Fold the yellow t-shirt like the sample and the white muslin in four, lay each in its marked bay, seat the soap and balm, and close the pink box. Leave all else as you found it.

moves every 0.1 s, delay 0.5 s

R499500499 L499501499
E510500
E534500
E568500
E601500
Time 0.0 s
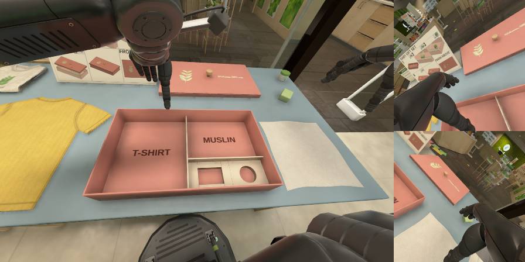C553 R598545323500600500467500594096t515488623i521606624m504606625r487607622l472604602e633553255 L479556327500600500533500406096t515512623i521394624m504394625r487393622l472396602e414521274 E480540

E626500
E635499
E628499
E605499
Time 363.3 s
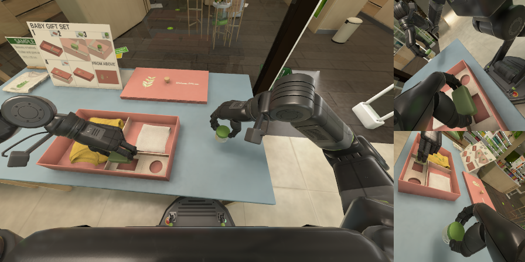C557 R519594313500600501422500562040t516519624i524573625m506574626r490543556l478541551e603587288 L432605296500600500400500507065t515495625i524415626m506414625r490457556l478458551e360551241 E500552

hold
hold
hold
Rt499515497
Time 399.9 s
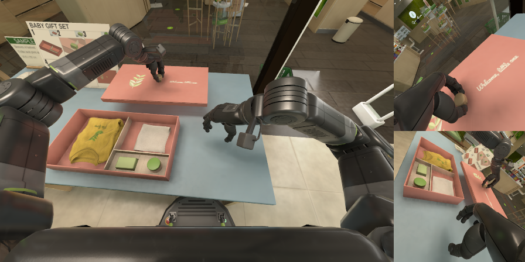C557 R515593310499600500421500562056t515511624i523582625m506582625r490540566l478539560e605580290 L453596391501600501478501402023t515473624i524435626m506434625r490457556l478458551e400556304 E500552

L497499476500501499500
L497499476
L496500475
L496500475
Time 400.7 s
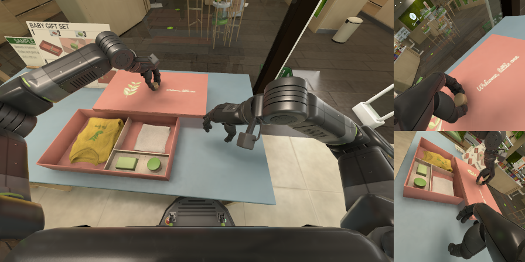C557 R515593311499600500421500561056t515511624i523582625m506582625r490540566l478539560e605580290 L451595373502600501477502403023t515473624i524435626m506434625r490457556l478458551e386556295 E500552

L490500477
L488500477
L485500478
L484501478
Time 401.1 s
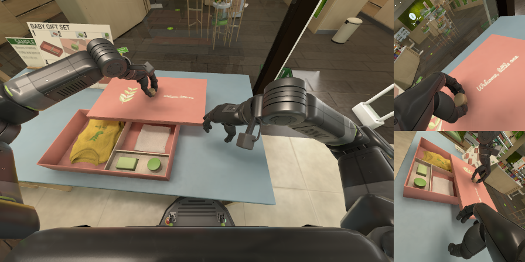C557 R515594311499600500421500561056t515511624i523582625m506582625r490540566l478539560e605580290 L448595363502600501477501403023t515473624i524435626m506434625r490457556l478458551e381556289 E500552

L482500479
L482500479500501500500
L482500480
L482500480
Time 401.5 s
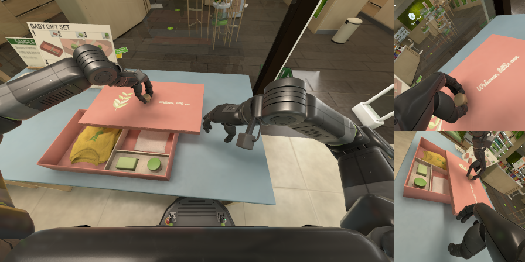C557 R515594311499600500421500561056t515511624i523582625m506582625r490540566l478539560e605580290 L444595354502600501477501403023t515473624i523435626m506434625r490457556l478458551e375556282 E500552

L482500480
L483500480
L485501480
L487500480
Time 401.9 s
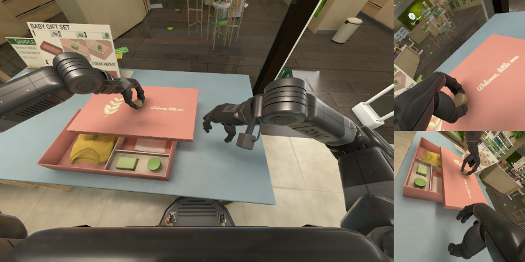C557 R515594311499600500421500561056t515511624i523582625m506582625r490540566l478539560e605580290 L437595346502600501476501403023t515473624i524435626m506434625r490457556l478458551e369555272 E500552

L488501480
L489501481
L490502481
L490502482
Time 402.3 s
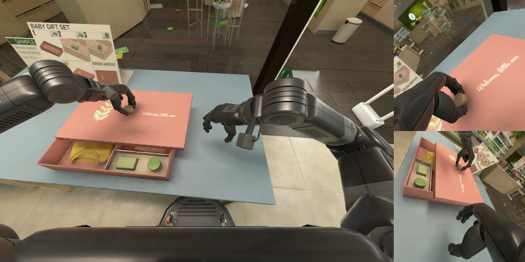C557 R515594311499600500421500561056t515511624i523582625m506582625r490540566l478539560e605580291 L431595340502600501476501403023t515473624i523435626m506434625r490457556l478458551e365554264 E500552

L491502482
L492502483
L493502484
L493503484
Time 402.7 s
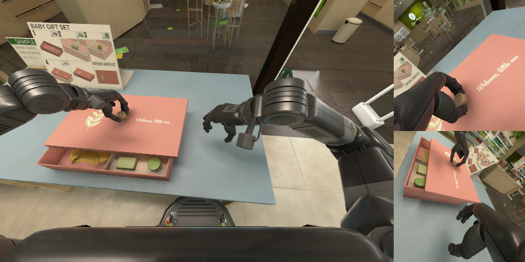C557 R515594311499600500421500562056t515511624i523582625m506582625r490540566l478539560e605580291 L426596332502600501476501403023t515473624i523435626m506434625r490457556l478458551e362553254 E500552

L494503485
L494503485
L495503487
L496502488500501500500
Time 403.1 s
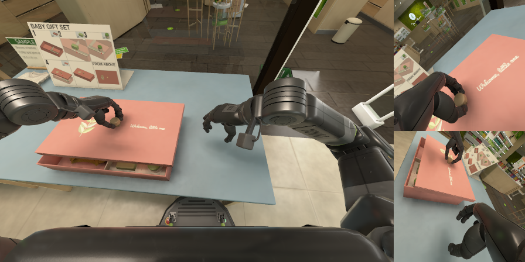C557 R515594311499600500421500561056t515511624i523582625m506582625r490540566l478539560e605580291 L422596325502600501476501403023t515473624i524435626m506434625r490457556l478458551e360551245 E500552

L498502493
L499501497
hold
hold
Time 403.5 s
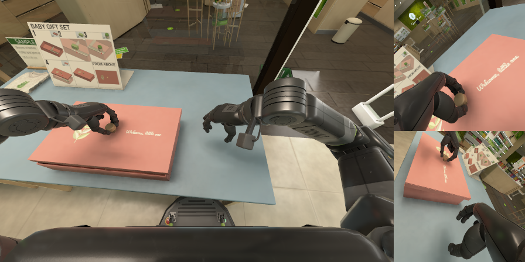C557 R515594311499600500421500561056t515511624i523582625m506582625r490540566l478539560e605580291 L419597319502600501476501403023t515473624i523435626m506434625r490457556l478458551e360549238 E500552

hold
hold
hold
L501501500
hold
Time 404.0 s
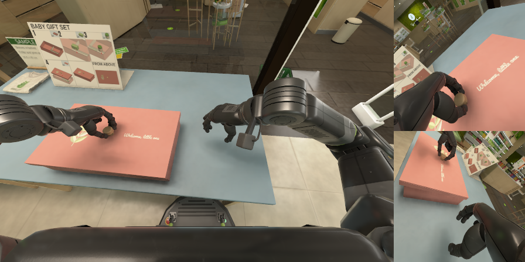C557 R515593311499600500421500561056t515511624i523582625m506582625r490540566l478539560e605580291 L418598317502600501475501403023t515473624i524435626m506434625r490457556l478458551e360548233 E500552

hold
Lt501474491m500513495
hold
L500501500
L500501501
L499502501500499500500
L499503501
L499503501
L500503501
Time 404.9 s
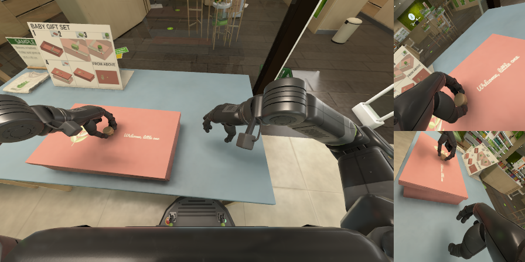C557 R515593311499600500421500561056t515511624i523582625m506582625r490540566l478539560e605580291 L419598317502600501475501403023t515473624i523435626m506434625r490457556l478458551e360548233 E500552

L500502501500499501500
hold
hold
Lt503474491m499513495
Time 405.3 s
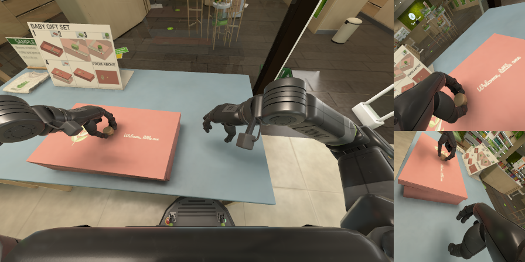C557 R515594311499600500421500561056t515511624i523582625m506582625r490540566l478539560e605580291 L418599317502600501476501403023t514473624i523435626m506433625r490457556l478458551e360548234 E500552

hold
hold
hold
hold
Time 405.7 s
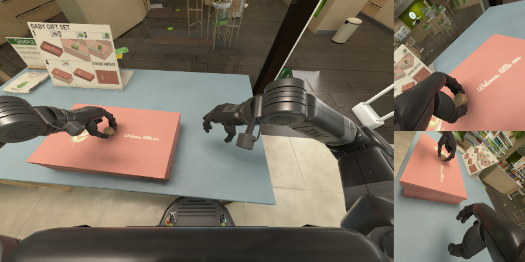C557 R515594311499600500421500562056t515511624i523582625m506582625r490540566l478539560e605580291 L418600318501600501477501403023t514473624i523435626m506433625r490457556l478458551e360549234 E500552

hold
L501500500
hold
hold
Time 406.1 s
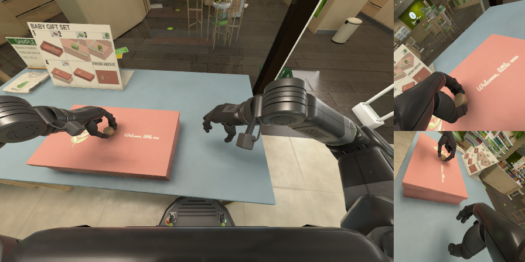C557 R515594311499600500421500562056t515511624i523582625m506582625r490540566l478539560e605580291 L418599318501600501477501403023t515473624i523435626m506434625r490457556l478458551e360549234 E500552

L501500500500499500500
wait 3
L501500500500499500500
hold
hold
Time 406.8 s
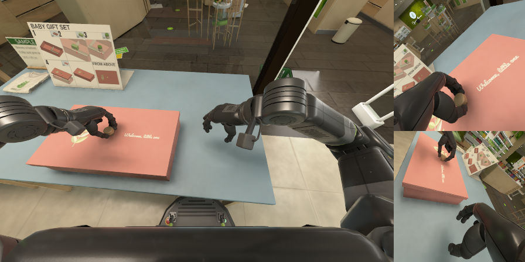C557 R515593311499600500421500561056t515511624i523582625m506582625r490540566l478539560e605580291 L418599318501600501477501403023t515473624i523435626m506434625r490457556l478458551e360549234 E500552

hold
hold
hold
hold
hold
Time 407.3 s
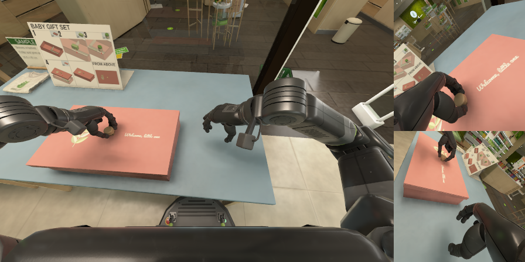C557 R515594311499600500421500562056t515511624i523582625m506582625r490540566l478539560e605580291 L418599318502600501478501402023t515473624i523435626m506434625r490457556l478458551e360549235 E500552

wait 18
L500501500
hold
hold
hold
hold
L501501499501501500500
hold
hold
hold
hold
hold
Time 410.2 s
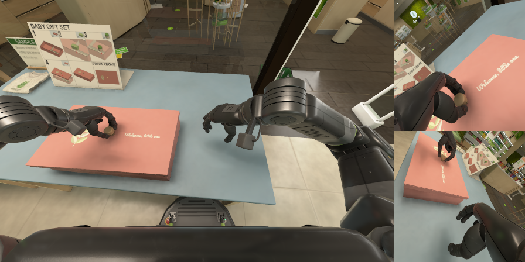C557 R515594311499600500421500561056t515511624i523582625m506582625r490540566l478539560e605580291 L418599318501600501478501402023t515473624i523435626m506434625r490457556l478458551e360549235 E500552

L500501500
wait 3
L500501500500501500500
hold
hold
Lt501474491i498516494
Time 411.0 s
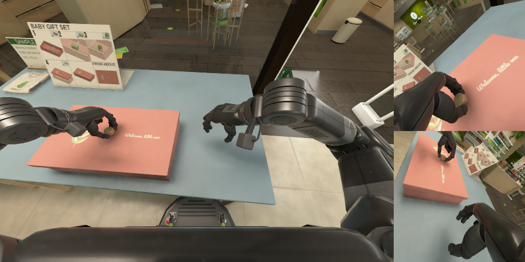C557 R515594311499600500421500561056t515511624i523582625m506582625r490540566l478539560e605580291 L418600318502600502477502403023t515473624i523435626m506434625r490457556l478458551e360549234 E500552

hold
hold
L500502500
hold
hold
hold
hold
L500502500500501500500
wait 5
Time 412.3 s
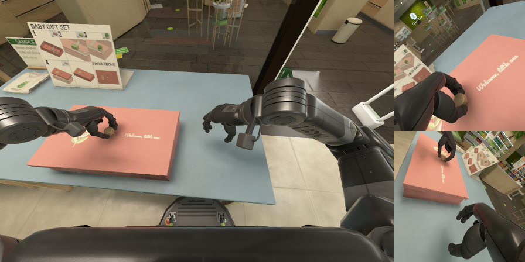C557 R515594311499600500421500561056t515511624i523582625m506582625r490540566l478539560e605580291 L418600318502600502477502403023t515473624i524436625m506434625r490457556l478458551e360549234 E500552

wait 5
L500502500500501500500
hold
hold
hold
hold
L500502499500501500500
hold
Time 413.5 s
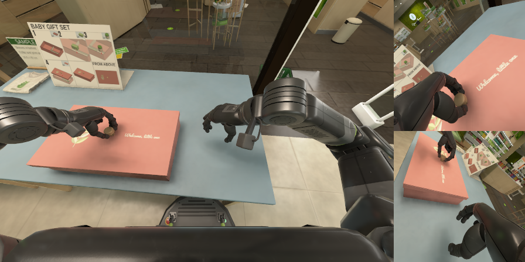C557 R515593311499600500421500561056t515511624i523582625m506582625r490540566l478539560e605580291 L418600318502600501475502403023t515473624i524436625m505434625r490457556l478458551e360549234 E500552

hold
hold
L501501500
hold
hold
L501502500500501500500
hold
Lt500474492
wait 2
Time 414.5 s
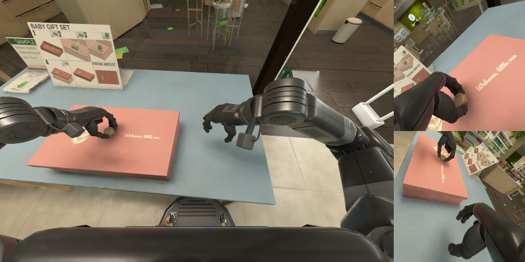C557 R515593311499600500421500562056t515511624i523582625m506582625r490540566l478539560e605580291 L418600318501600501475502403023t515473624i524436625m505434625r490457556l478458551e360548234 E500552

hold
L500501500
hold
hold
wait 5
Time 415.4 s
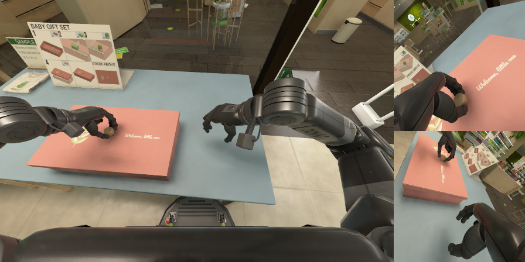C557 R515593311499600500421500562056t515511624i523582625m506582625r490540566l478539560e605580291 L418600318501600501474501403023t515473625i524436625m505434625r490457556l478458551e360549234 E500552

Lt499474491
hold
hold
L500500500
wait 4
L501500500
hold
hold
hold
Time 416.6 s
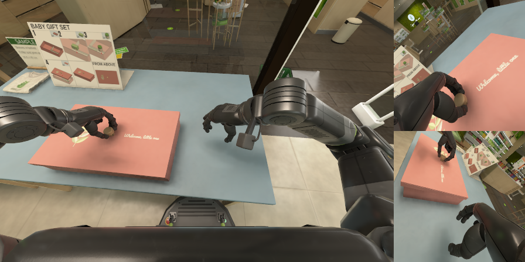C557 R515593311499600500421500562056t515511624i523582625m506582625r490540566l478539560e605580291 L418600318501600501474501403023t515473625i524436625m505434625r490457556l478458551e360548234 E500552

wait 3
L501500500500500500500
L501500500500499500500
hold
L500501500
L500502500
L500503500
L501503500
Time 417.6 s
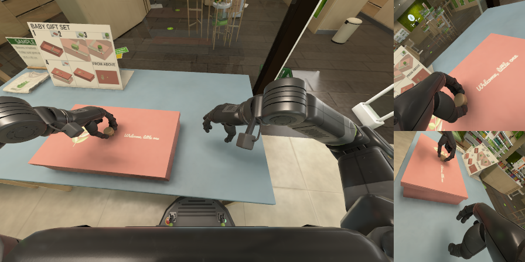C557 R515593311499600500421500561056t515511624i523582625m506582625r490540566l478539560e605580291 L418600318501600501474502403023t515473625i524436625m505434625r490457556l478458551e360548234 E500552

L501503500
L501504500
L501504499
L500504500
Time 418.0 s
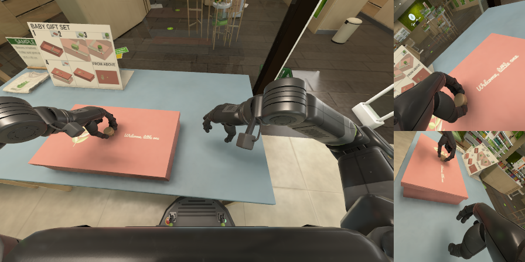C557 R515593311499600500421500561056t515511624i523582625m506582625r490540566l478539560e605580291 L418600318501600501475502403023t514473624i524436625m505434625r490457556l478458551e360549234 E500552

L500504500
L500504500
L501504499
L501504500
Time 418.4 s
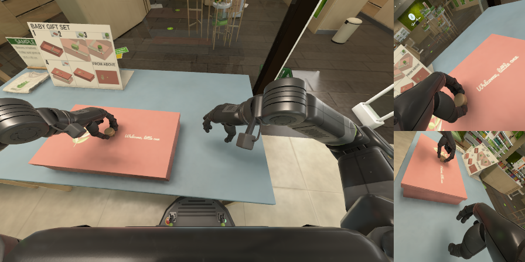C557 R515593311499600500421500561056t515511624i523582625m506582625r490540566l478539560e605580291 L418601318501600501475501403023t514473624i524436625m505434625r490457556l478458551e360549234 E500552

L501504500t501474491
L500503500
L500503500
L500503500
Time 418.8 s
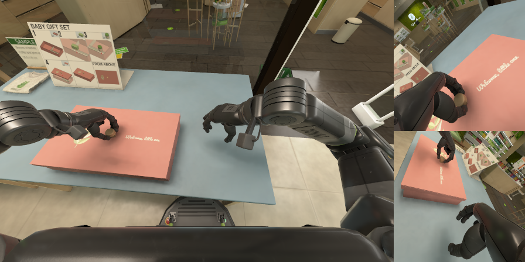C557 R515593311499600500421500562056t515511624i523582625m506582625r490540566l478539560e605580291 L418603318501600501475501403023t514473624i524436625m505434625r490457556l478458551e360549234 E500552

L501503500
hold
hold
L500500500
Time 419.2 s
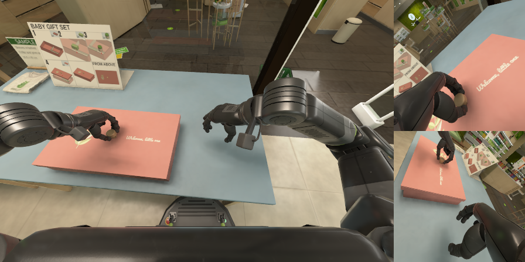C557 R515593311499600500421500562056t515511624i523582625m506582625r490540566l478539560e605580291 L418604318501600501475501403023t514473624i524436625m505434625r490457556l478458551e360549234 E500552

hold
hold
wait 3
L501501500t501485496i499508498m500507497
Lt500499500i500501500m500501500
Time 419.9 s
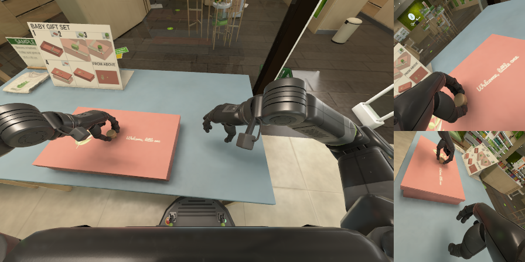C557 R515593311499600500421500562056t515511624i523582625m506582625r490540566l478539560e605580291 L418604318501600501475501403024t514474625i524436625m505434625r490457556l478458551e360549234 E500552

L501502500t500501500i500499500m500499500
Lt500501500i500499500m500499500
Lt500501500i500498500m500498500
Lt500502500i500497500m500497500
Lt500507500i500492500m500492500r500501502l500501501
Lt500512499i500487500m501487500r500502506l501502505
Lt501512500i500487500m501488500r500501504l500501504
Lt501507500m501493500r500503504l501502504
Lr500502504l501502503
Ll501501503
hold
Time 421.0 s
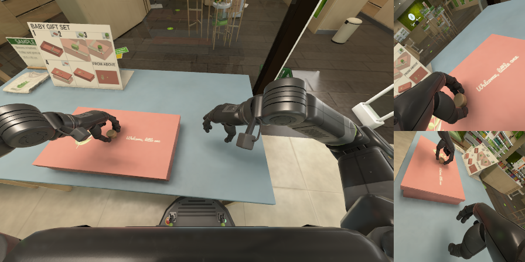C557 R515594311499600500421500562056t515511624i523582625m506582625r490540566l478539560e605580291 L418605318501600501475502403038t514480625i524429626m505426625r490458557l478459551e360549234 E500552

Lr500500502l500500501
Ll500500501
Lr500499501l500500501
Lr500499501
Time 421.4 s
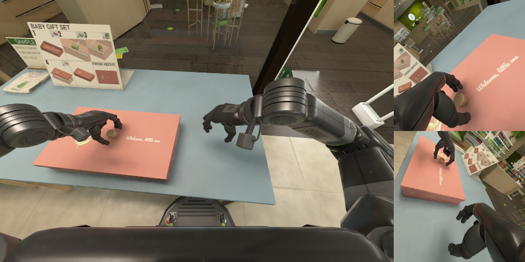C557 R515593311499600500421500562056t515511624i523582625m506582625r490540566l478539560e605580291 L418605318501600501475502403057t515489625i524418626m506417625r490461563l479462557e360549234 E500552

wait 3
R504498500t500495500i500505500m500505500 L500495500t500505500i500494500m500495500
R509495501500501500500t500490500i500511500m500511500 L500489500499500501500t500510500i500489500m500489500
R513493502500502499500t500485500i500513500m500515500 L501484500t500515500i499486500m500485500
R514493502500502499500t500485500i500516500m500517500 L501483500t500517499i499487500m500484500
R515492503500502500500t500487498i500512499m500513500 L499482501499501500500t500513498i500491499m500487500
R517492503500503500500i500507499 L497481501499502500500i500494499
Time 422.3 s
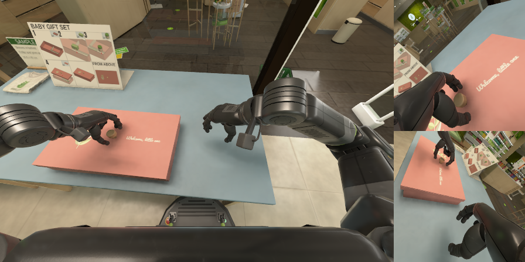C557 R515593311499600500421500561056t515511624i523582625m506583625r490540566l478539560e606580291 L418604318501600501475502403058t515490625i524418626m506417625r490460566l479461559e360549234 E500552

R519492504500503500500i500502499m500503500 L495480503500504500500i500495499
R519492505500503500500t500498500 L492479504500506500500
R521491505500504500500 L487479505500508500500
R522491505500505500500i500501500 L483479506500509500500
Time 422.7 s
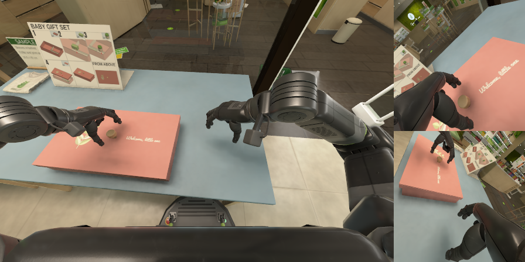C557 R519591311500600500422500563088t515495625i524598626m506599625r490540566l478539560e608578289 L418599318501600500475501403089t515505625i523402626m507401625r490460566l479461559e360549234 E500552

R523492505500505500500 L481481507500510500500
R523492506500504500500 L480483507500510500500
R524492506500504500500 L480486507500510500500
R524491506500504500500 L479487507500509500500
